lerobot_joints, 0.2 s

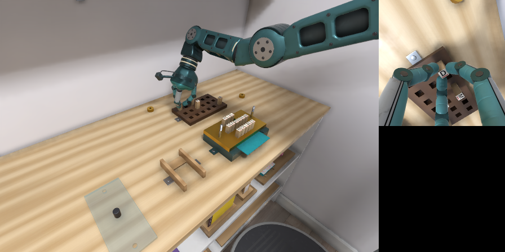R joints -7 53 36 34 -96 60, 644 126 852, 22 2 -97, 55 -82 11, 14, tips 0 -15 153, 14 8 153, -14 8 154. Torso joints 664. Base. Camera 95 487 1261, 62 -47 -63, -58 -81 2
{"j1.pos": -6.6, "j2.pos": 53.4, "j3.pos": 35.8, "j4.pos": 34.2, "j5.pos": -96.4, "j6.pos": 59.8, "grip.pos": 10, "thumb_x.pos": 0.0, "thumb_y.pos": -14.7, "thumb_z.pos": 153.3, "index_x.pos": 14.0, "index_y.pos": 8.1, "index_z.pos": 153.2, "middle_x.pos": -13.6, "middle_y.pos": 7.9, "middle_z.pos": 153.6, "t1.pos": 664.4, "forward.pos": 0.0, "left.pos": 0.0, "turn_left.pos": 0.0}

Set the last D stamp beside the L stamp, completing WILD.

{"j1.pos": -6.6, "j2.pos": 52.9, "j3.pos": 38.5, "j4.pos": 34.4, "j5.pos": -98.2, "j6.pos": 61.1, "grip.pos": 0, "thumb_x.pos": 0.0, "thumb_y.pos": -9.2, "thumb_z.pos": 149.7, "index_x.pos": 5.1, "index_y.pos": 3.1, "index_z.pos": 148.4, "middle_x.pos": -4.9, "middle_y.pos": 2.5, "middle_z.pos": 148.2, "t1.pos": 664.4, "forward.pos": 0.0, "left.pos": 0.0, "turn_left.pos": 0.0}
